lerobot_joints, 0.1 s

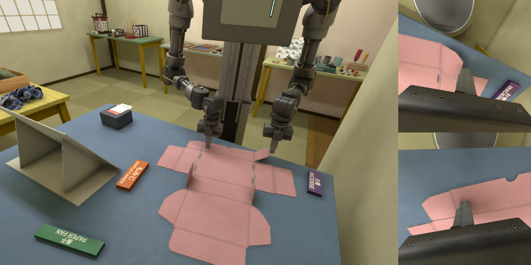R joints -8 13 -45 103 -9 -87 60, 258 -97 15, 5 -2 -100, 10 100 -1, 0. L joints -16 9 -22 114 -4 -94 23, 286 188 60, 5 3 -100, 9 100 4, 0. Torso joints 933. Base. Camera 1018 -50 586, -83 -10 -55, -16 99 6
{"right_j1.pos": -7.7, "right_j2.pos": 12.7, "right_j3.pos": -44.9, "right_j4.pos": 102.6, "right_j5.pos": -8.6, "right_j6.pos": -86.8, "right_j7.pos": 60.4, "right_grip.pos": 0, "left_j1.pos": -16.0, "left_j2.pos": 9.5, "left_j3.pos": -21.9, "left_j4.pos": 113.8, "left_j5.pos": -4.4, "left_j6.pos": -93.6, "left_j7.pos": 22.9, "left_grip.pos": 0, "t1.pos": 933.1, "forward.pos": 0.0, "left.pos": 0.0, "turn_left.pos": 0.0}

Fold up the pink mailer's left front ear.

{"right_j1.pos": -7.8, "right_j2.pos": 12.5, "right_j3.pos": -44.8, "right_j4.pos": 101.9, "right_j5.pos": -8.7, "right_j6.pos": -85.6, "right_j7.pos": 60.3, "right_grip.pos": 0, "left_j1.pos": -14.8, "left_j2.pos": 8.7, "left_j3.pos": -25.0, "left_j4.pos": 115.2, "left_j5.pos": -6.4, "left_j6.pos": -96.1, "left_j7.pos": 27.3, "left_grip.pos": 0, "t1.pos": 932.5, "forward.pos": 0.0, "left.pos": 0.0, "turn_left.pos": 0.0}
